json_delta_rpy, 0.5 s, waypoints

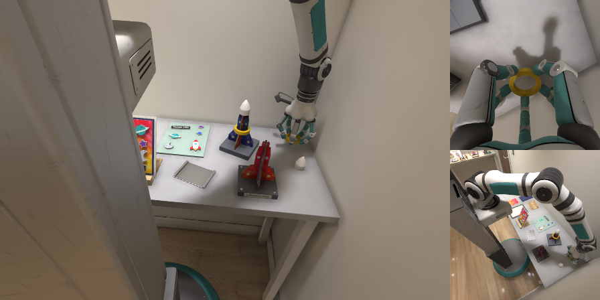R 413 -525 909, 0 -1 -100, -18 -98 1, 53, tips 0 -34 147, 33 -11 146, 21 28 146, -20 28 146, -32 -10 146. Base. Camera -218 -194 1333, 78 -10 -61, -7 -99 7

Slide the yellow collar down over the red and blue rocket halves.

{"arm": {"position": {"x": -98.6, "y": 90.9, "z": 128.1}, "rotation": {"roll": 0.2, "pitch": 0.1, "yaw": 0.0}, "grip": 0.24, "thumb": {"thumb_x": 0.0, "thumb_y": 8.9, "thumb_z": -3.3}, "index": {"index_x": -11.8, "index_y": 3.9, "index_z": -4.4}, "middle": {"middle_x": -8.3, "middle_y": -11.0, "middle_z": -4.8}, "ring": {"ring_x": 8.2, "ring_y": -10.9, "ring_z": -4.8}, "little": {"little_x": 11.0, "little_y": 3.9, "little_z": -4.0}}, "base": {"forward": -0.1, "left": 0.2, "turn_left": 0.0}}
